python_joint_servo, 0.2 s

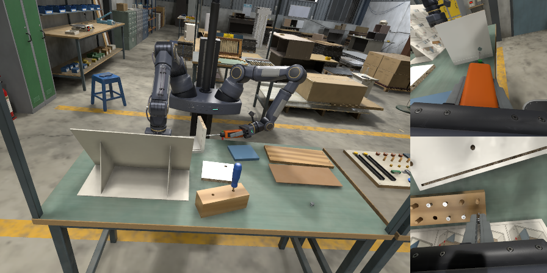R joints -3 65 -14 59 -8 56 1, 627 -223 60, 0 0 -100, -1 100 0, 5. L joints 48 62 9 112 56 52 -15, 369 147 48, 24 -93 -27, -93 -14 -34, 42. Torso joints 590. Base. Camera 1531 -93 682, -87 7 -49, 2 99 11
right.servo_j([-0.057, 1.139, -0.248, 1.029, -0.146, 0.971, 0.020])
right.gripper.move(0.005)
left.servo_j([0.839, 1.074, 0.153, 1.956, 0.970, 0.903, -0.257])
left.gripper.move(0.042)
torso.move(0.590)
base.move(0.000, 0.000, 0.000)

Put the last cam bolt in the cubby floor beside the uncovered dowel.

right.servo_j([-0.072, 1.059, -0.249, 1.076, -0.153, 1.003, 0.005])
right.gripper.move(0.000)
left.servo_j([0.840, 1.074, 0.153, 1.957, 0.969, 0.904, -0.257])
left.gripper.move(0.032)
